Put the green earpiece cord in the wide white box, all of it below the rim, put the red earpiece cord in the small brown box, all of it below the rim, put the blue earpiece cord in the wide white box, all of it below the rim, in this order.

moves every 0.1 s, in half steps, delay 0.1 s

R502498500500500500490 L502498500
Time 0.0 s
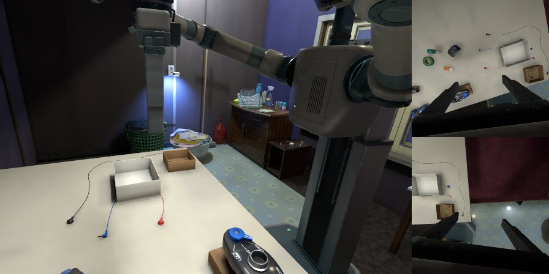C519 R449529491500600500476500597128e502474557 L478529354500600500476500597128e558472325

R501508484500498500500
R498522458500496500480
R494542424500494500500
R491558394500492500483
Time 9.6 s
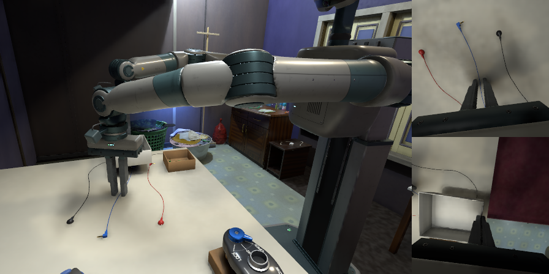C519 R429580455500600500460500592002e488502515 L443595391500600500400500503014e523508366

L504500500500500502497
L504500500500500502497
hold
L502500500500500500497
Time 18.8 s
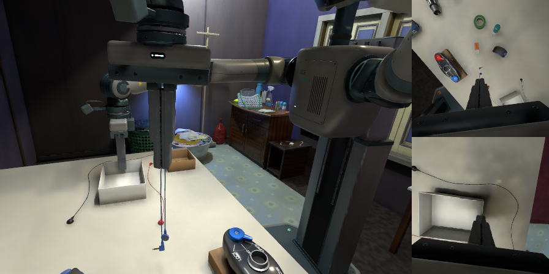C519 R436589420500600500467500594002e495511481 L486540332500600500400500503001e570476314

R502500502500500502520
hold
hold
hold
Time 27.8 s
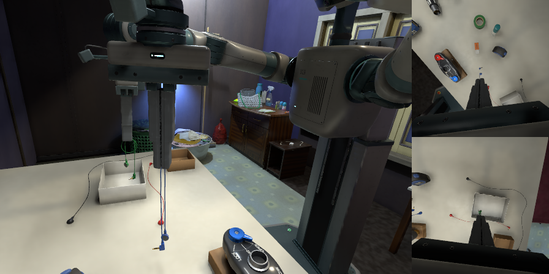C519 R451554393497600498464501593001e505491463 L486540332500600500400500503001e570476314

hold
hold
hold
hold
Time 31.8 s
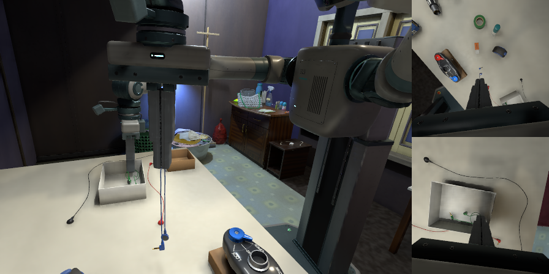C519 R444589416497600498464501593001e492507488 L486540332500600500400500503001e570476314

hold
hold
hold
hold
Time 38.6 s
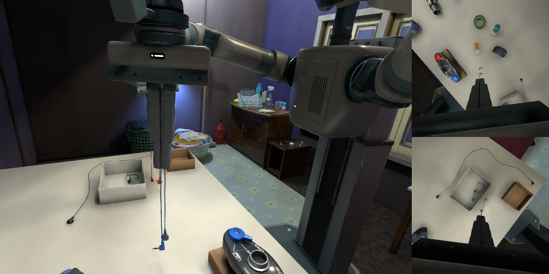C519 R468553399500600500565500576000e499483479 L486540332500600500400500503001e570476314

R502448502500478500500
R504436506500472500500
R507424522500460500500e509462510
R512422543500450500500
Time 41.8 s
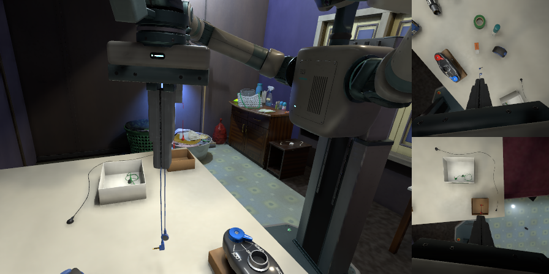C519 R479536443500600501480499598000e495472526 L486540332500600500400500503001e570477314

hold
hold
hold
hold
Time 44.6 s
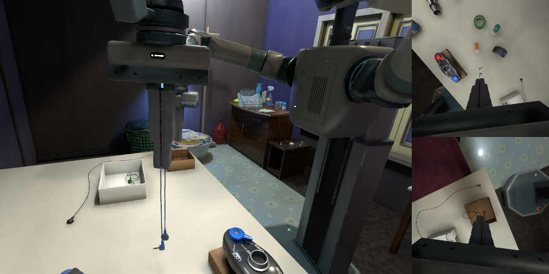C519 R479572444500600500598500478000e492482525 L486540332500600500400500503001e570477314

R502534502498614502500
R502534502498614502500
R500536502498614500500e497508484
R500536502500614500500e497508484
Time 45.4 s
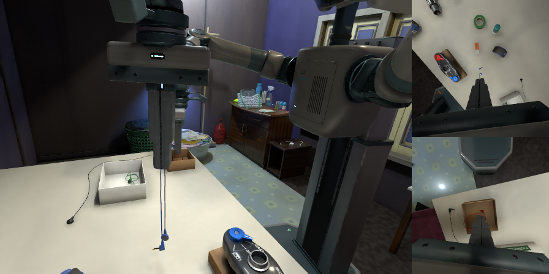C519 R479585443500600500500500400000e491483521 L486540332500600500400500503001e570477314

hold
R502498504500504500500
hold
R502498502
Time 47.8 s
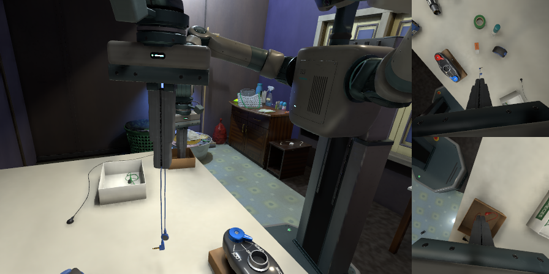C519 R483590446500600500419500441000e492481521 L486540332500600500400500503001e570476314

R500498458500534500500
R482498467500536500500
R469498482500536500500
R468498496500528500500
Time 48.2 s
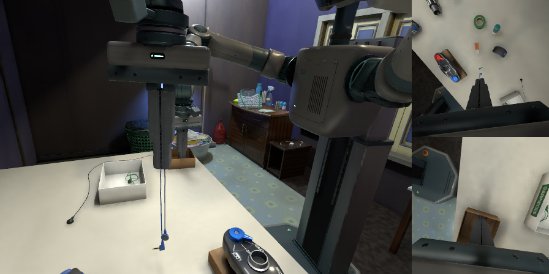C519 R482590440500600500408501460000e492480514 L486540332500600500400500503001e570476314

R480498503
R492498504498506502500
hold
hold
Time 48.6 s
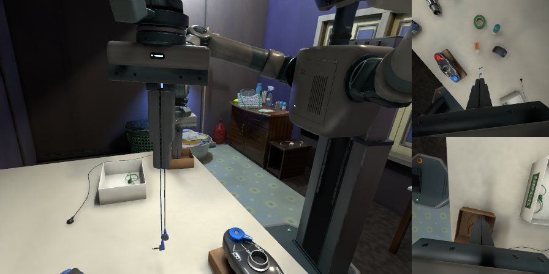C519 R479590439500600500405500469000e492481513 L486540332500600500400500503001e570476314

R502498502500500500500
hold
hold
hold
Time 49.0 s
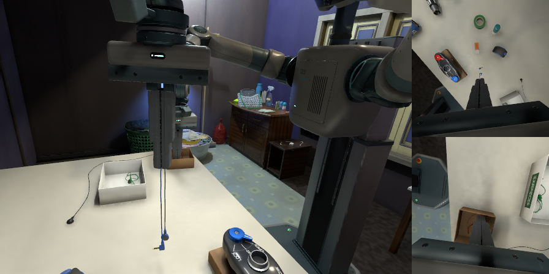C519 R479590439500600500405500469000e492481513 L486540332500600500400500503001e570476314

hold
hold
hold
R500498502500500500513
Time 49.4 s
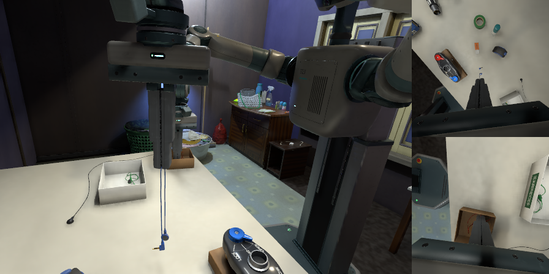C519 R479590439500600500405500469000e492481513 L486540332500600500400500503001e570476314

hold
hold
R502492502
R502484502
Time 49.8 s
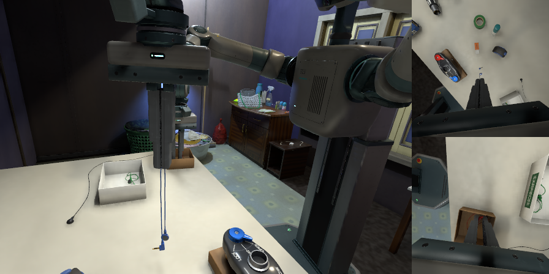C519 R478590439500600500405500469013e492481513 L486540332500600500400500503001e570476314

R502462502
R500440504500500500519
R501416518500488500500
R502404538502474500523
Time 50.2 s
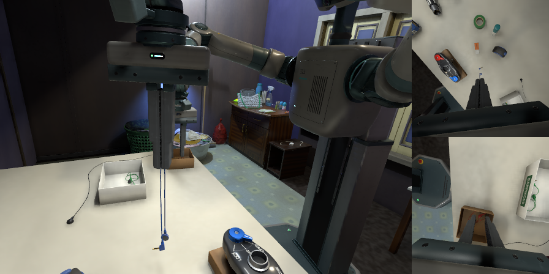C519 R478583439500600500405500469032e492478514 L486540332500600500400500503001e570476314

R501414552500464500500
R499438558500462500500
R500468546500470500500
hold
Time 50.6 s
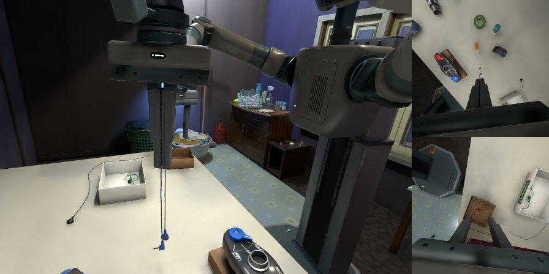C519 R478570448500600500413500450050e495471524 L486540332500600500400500503001e570476314

hold
R502498502
hold
hold
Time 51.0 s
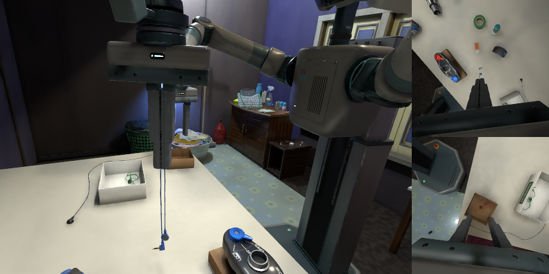C519 R478569449500600500416500446050e495470527 L486540332500600500400500503001e570476314

R502498502500500500460
R502498502500500500460
R502498502500500500470
hold
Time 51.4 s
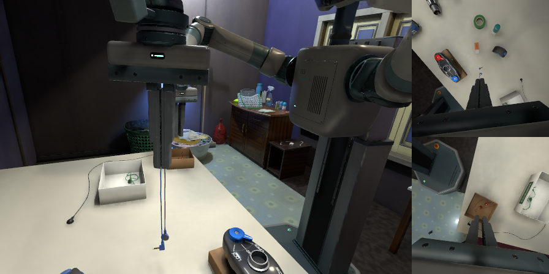C519 R478569449500600500416500446000e495470527 L486540332500600500400500503001e570476314

R504508500
R514530495
R524552491500500498500
R525562489
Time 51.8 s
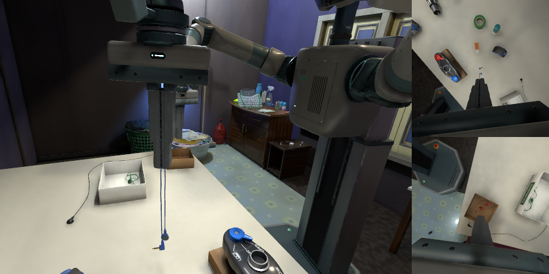C519 R479572449500600500416500446000e495471526 L486540332500600500400500503001e570476314

R522560491
R514552495
R508546500
R506542502e493522488
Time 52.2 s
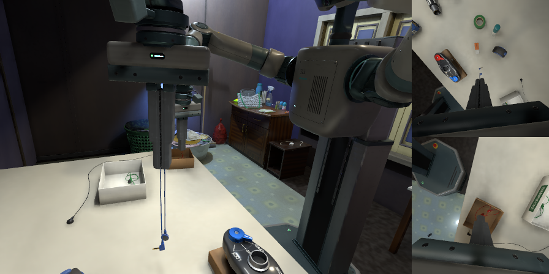C519 R482582447501600501416501446000e493477523 L486540332500600500400500503001e570476314

R506536504
R512524505
R516516509
R518512509
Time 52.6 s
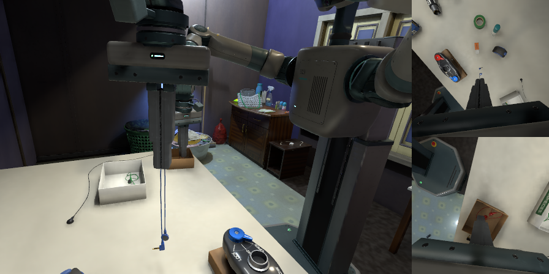C519 R484588447501600501416501446000e492479521 L486540332500600500400500503001e570477314

R514512507
hold
R504490504
R502458502
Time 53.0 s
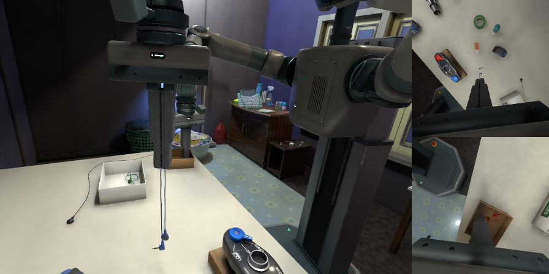C519 R486590448501600500416501446000e492480522 L486540332500600500400500503001e570477314

R495424510500500500531
R481396527
R468392544500500500540
R461414552500500500529
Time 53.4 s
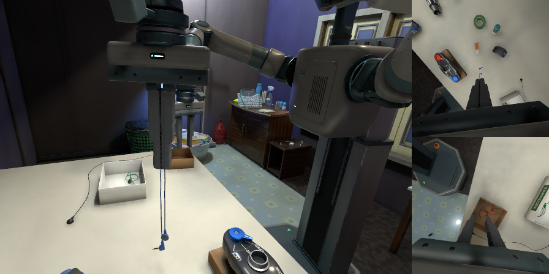C519 R484577451500600500416501446045e494474525 L486540332500600500400500503001e570477314

R464444548
R478472531
hold
hold
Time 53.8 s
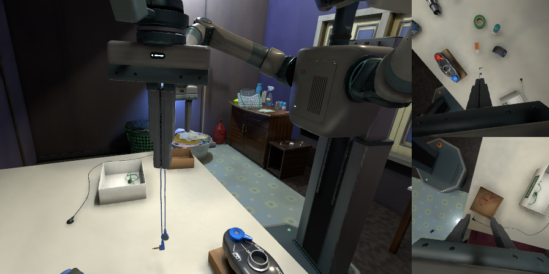C519 R478568457501600500416501446060e497470534 L486540332500600500400500503001e570477314

hold
hold
hold
hold
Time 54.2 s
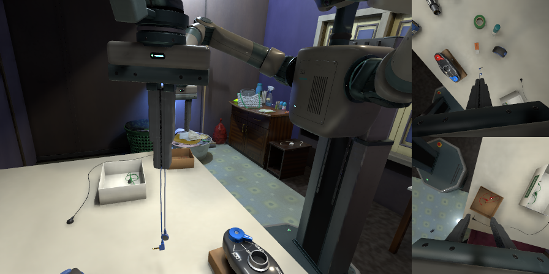C519 R478568457501600501416501446060e497470534 L486540332500600500400500503001e570477314

hold
hold
hold
hold
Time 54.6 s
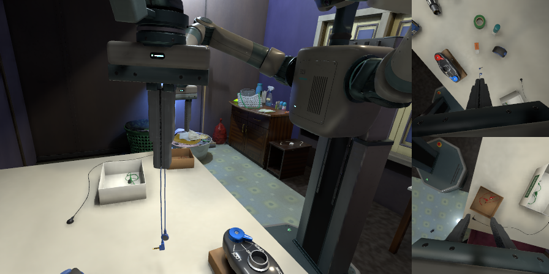C519 R478568457501600501416501446060e497470534 L486540332500600500400500503001e570477314

hold
hold
hold
hold
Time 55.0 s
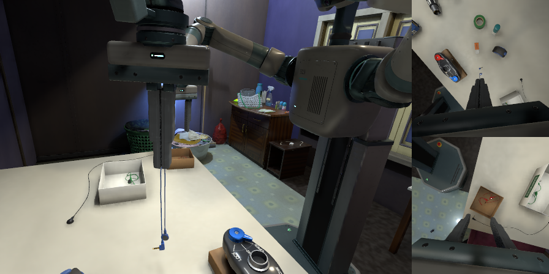C519 R478568457501600501416501446060e497470534 L486540332500600500400500503001e570477314

hold
hold
hold
hold
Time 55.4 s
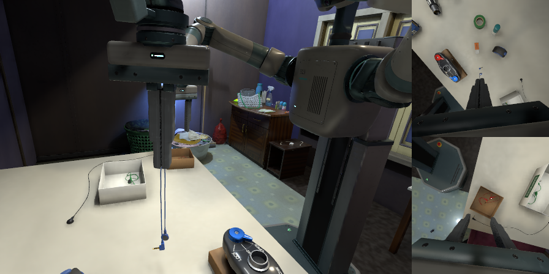C519 R478568457501600501416501446060e497470534 L486540332500600500400500503001e570477314

hold
hold
hold
hold
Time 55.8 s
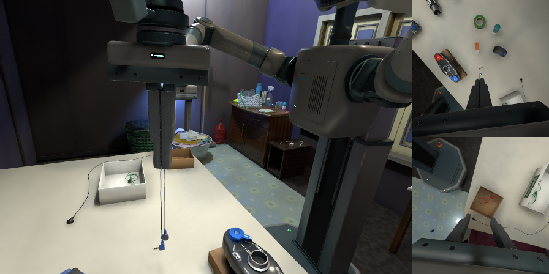C519 R478568457501600501416501446060e497470534 L486540332500600500400500503001e570477314

hold
hold
hold
hold
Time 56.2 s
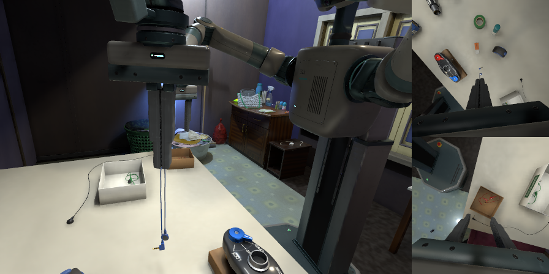C519 R478568457501600501416501446060e497470534 L486540332500600500400500503001e570477314

hold
R489486527498496500500 L491496518
R475472553498492500500 L482494537500500502500
R458454588498486500500 L469492560
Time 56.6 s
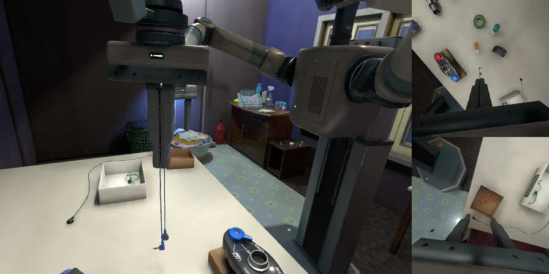C519 R477567459501600500416501445060e497470535 L485540333500600500400500503001e569476314

R448444611500482500500e528492587 L460488576e450488541
R442436625500480502500e535492592 L452488589500500504500e441486551
R440434627500480502500e537494588 L447490597e437486557
R442436627500480500500 L443490601500500504500
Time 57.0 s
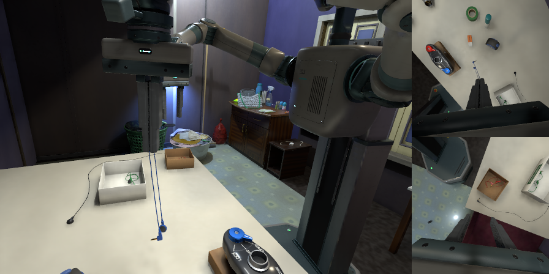C519 R467557478500600500423500437060e502468551 L478539346498600500400498503001e562474320

R442436621500480500500 L439490603500500504500
R453448603502484500500 L437492603500500506500
R464460576502488502500 L435494601
R482476543 L435494599500500506500
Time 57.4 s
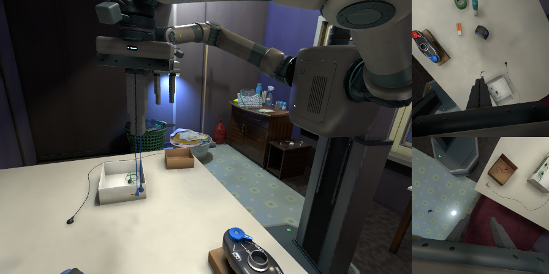C519 R458547497500600499430500428060e508468565 L466538363496600500400496503001e551473331

R493488518 L435496599
L433496600500500506500
L433498600500500506500e435506603
R502498500 L431496598500500506500
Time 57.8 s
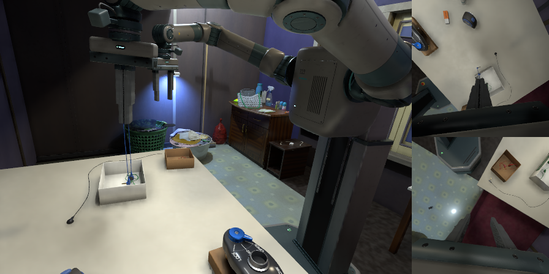C519 R456546501500600500432500427060e509469568 L454537380494600500400494503001e539473346

R502496500500500500500 L433498598500500506500
L435498593500500506500
L440498587500500506500
R504498498 L446498577
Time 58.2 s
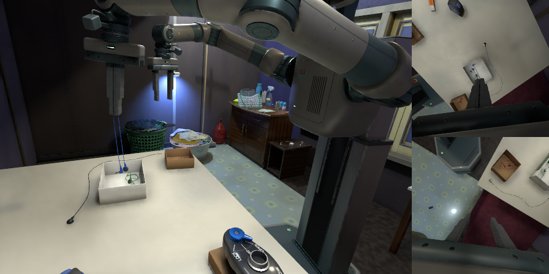C519 R455545501500600500432500427060e509469568 L442537397492600500400492503001e529475364

L455498564500500504500
L465498552500500504500
L474498537
L487498523
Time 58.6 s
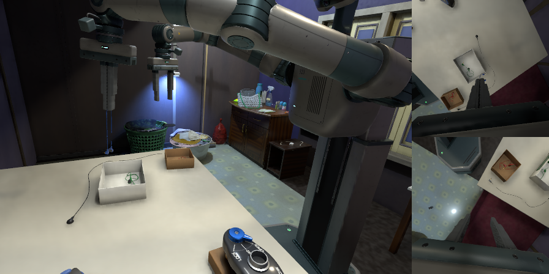C519 R455546501500600500432500427060e509469568 L433537408490600501401490503001e523478383

hold
hold
L504498498500500502500
hold
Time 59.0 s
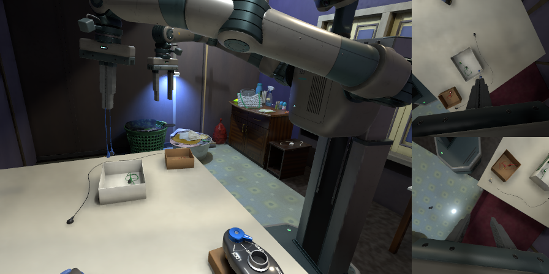C519 R456545501500600500432500427060e509469568 L432537410490599501401490503001e521480388

hold
hold
hold
hold
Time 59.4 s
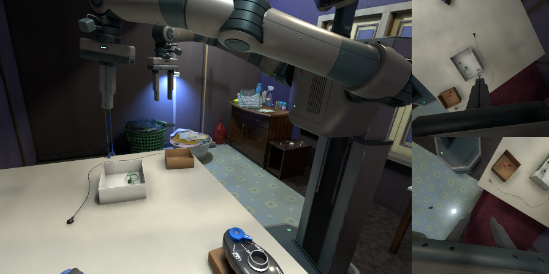C519 R456545501500600500432500427060e509469568 L432537411489599501401489503001e522480388

R504498496 L508500494
R504498494
hold
hold
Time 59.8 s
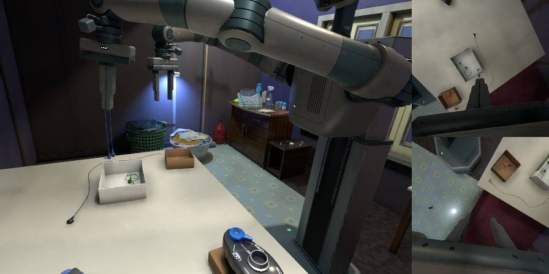C519 R456546501500600500431500427060e509469567 L432537410489599500401489503001e522479387

hold
hold
hold
hold
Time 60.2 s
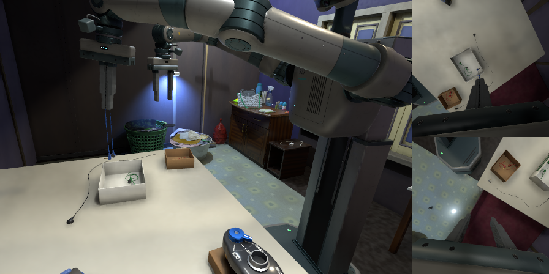C519 R456546501500600500432500427060e509469567 L432537410489599501401489503001e522479386

hold
hold
hold
hold
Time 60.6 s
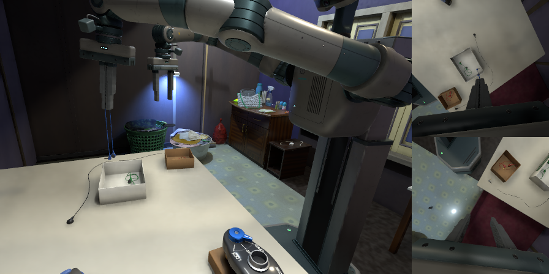C519 R456546501500600500432500427060e509469567 L432537410489599501401489503001e522479386

hold
hold
hold
hold
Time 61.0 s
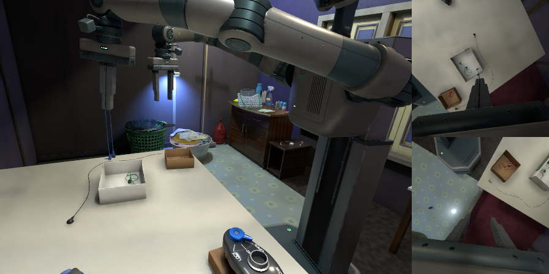C519 R456546501500600500432500427060e509469567 L432537410489599501401489503001e522479386

hold
hold
L506520498
L506542500
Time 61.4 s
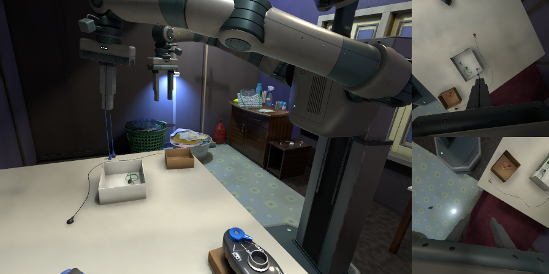C519 R456546501500600500432500427060e509469567 L432537410489599501401489503001e522479386

L506560498
L506566498
L508566494
L509564490
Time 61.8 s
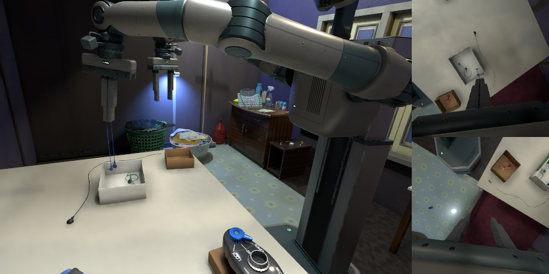C519 R456546501500600500432500427060e509469567 L432548410489599500401489503001e521483383

L513554473
L514546459
L516540451
L515538449
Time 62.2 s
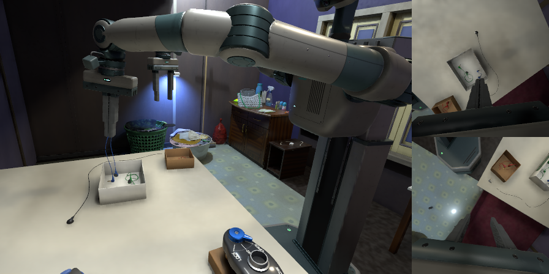C519 R456546501500600500432500427060e509469567 L434557405489599500401489503001e522488377

L516542451
L516544455
L514548457e507520472
L514548457e505522474
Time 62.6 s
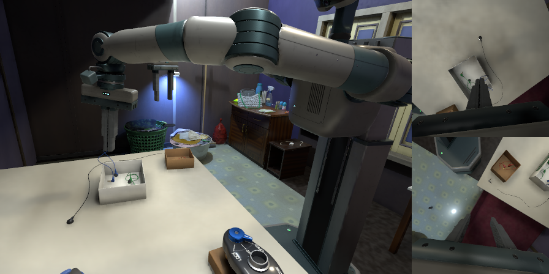C519 R456546501500600500432500427060e509469567 L436565397489599500401489503001e524491368

L514550461
L516550463
L520554467
L523556473
